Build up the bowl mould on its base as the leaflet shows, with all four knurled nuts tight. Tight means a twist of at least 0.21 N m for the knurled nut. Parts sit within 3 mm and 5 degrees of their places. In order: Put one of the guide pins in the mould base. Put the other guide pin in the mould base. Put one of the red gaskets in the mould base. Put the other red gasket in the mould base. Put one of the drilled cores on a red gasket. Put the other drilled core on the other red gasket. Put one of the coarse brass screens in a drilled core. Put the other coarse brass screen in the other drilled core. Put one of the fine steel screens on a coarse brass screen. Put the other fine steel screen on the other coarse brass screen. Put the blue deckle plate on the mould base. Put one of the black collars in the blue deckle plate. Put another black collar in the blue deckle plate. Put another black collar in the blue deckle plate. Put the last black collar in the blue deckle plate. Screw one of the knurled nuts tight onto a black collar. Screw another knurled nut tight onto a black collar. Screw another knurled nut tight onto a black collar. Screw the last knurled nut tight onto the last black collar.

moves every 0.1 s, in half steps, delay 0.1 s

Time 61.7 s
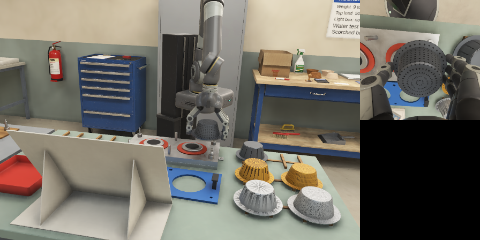C519 R534606538501600500599499484129t500423677i530569679m500575678r470568679e540460600

R389496511499512503500
R389496511499512503500
R390498509501512502500
R390500509502510503500
R393508510500510504500
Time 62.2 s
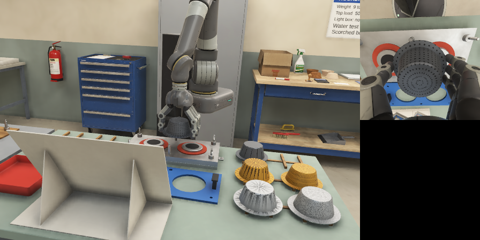C519 R504606541501600500596499473129t500423677i530569679m500575678r470568679e534461597

R400520510499510503500
R420534508501510502500
R439540505501506502500
R464532503499504503500
R485518502
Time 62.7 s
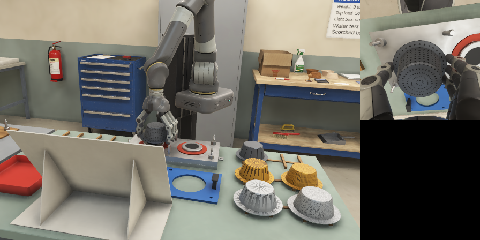C519 R482615543501600500594499466129t500423677i530569679m500575678r470568679e527466582

R497506502
hold
hold
hold
R502496499
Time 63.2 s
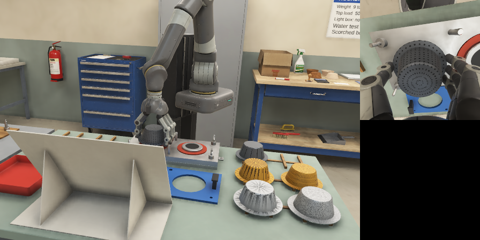C519 R481617543500600500594500465129t500423677i530569679m500575678r470568679e525467579

hold
R499502498
R499510498
R499512498
R500508500
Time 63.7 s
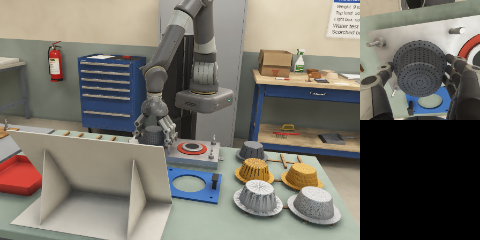C519 R481619543500600500594500465129t500423677i530569679m500575678r470568679e525468578

R501504502
R501504502
R500504500
hold
hold
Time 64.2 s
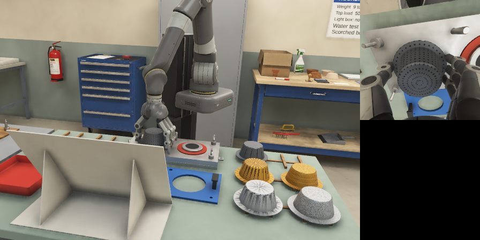C519 R481621543500600500594500465129t500423677i530569679m500575678r470568679e524469576

hold
R500502500t500524502i500488501m500483502r500488501
R500498500t500508502i500496501m500494501r500496501
R500488500503500501500t500499500i500501500m500501500r500501500
R501472502t500498500i500502500m500502500r500502500
R501448502t500498500i500503500m500504500r500503500
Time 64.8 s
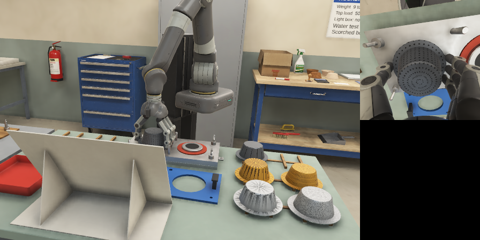C519 R480619543500600501594500466131t500421676i530570679m500575678r470569679e524469576

R503432501t500493500i500510500m500508500r500511500
R513432499500508500500t500492499i500513499m500508500r500513499
R528440496500520500500t500495499m500504500r500510499
R552460496500538500500t500498500r500505499
R572480495502552499500i500502500
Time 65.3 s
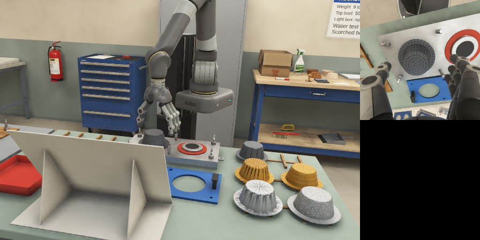C519 R484604543500600500591500459147t500414676i530582678m500584678r470582679e530462592

R583494493502558499500
R584498490502560499500r500501500
R583498493500560500500
R584500495500558500500
R583500493499558498500
